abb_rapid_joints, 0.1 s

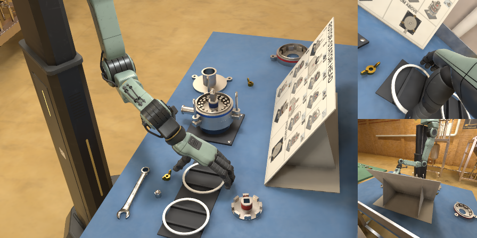R joints 100 8 95 26 -77 -46, 88 -514 24, 0 0 -100, 58 -81 0, 115, tips 19 -33 136, 27 139 140, 6 139 141, -16 140 137. Torso joints 700. Base. Camera -520 -1422 1110, 40 67 -62, 81 -57 -9
MoveAbsJ [100.4,7.6,95.1,26.3,-76.6,-46.3], vmax, fine, tool0;
g_MoveTo 115.2;
Set_thumb [19.2,-33.2,136.0];
Set_index [27.1,139.3,139.8];
Set_middle [5.6,139.4,140.9];
Set_ring [-16.0,139.7,136.7];
Set_torso [699.8];
Set_base [0.0,0.0,0.0];

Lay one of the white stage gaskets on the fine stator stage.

MoveAbsJ [100.4,7.4,93.9,26.4,-75.3,-47.0], vmax, fine, tool0;
Set_thumb [19.2,-30.2,137.0];
Set_index [27.1,138.2,141.0];
Set_middle [5.6,139.2,142.2];
Set_ring [-16.0,139.0,137.8];
Set_base [0.2,0.0,0.0];
